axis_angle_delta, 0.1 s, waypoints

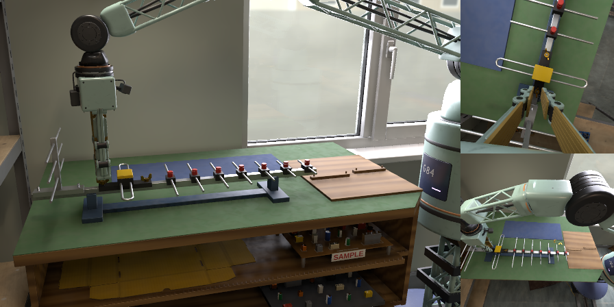R 1096 -57 918, 0 0 -100, -13 99 0, 22. Base. Camera 1041 1078 1293, -23 -93 -29, -97 24 0

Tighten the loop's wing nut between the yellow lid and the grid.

position: 0.1 -0.1 0.6; rotation: 0.00 0.00 1.00 34.5
base: 0.0 0.0 0.0
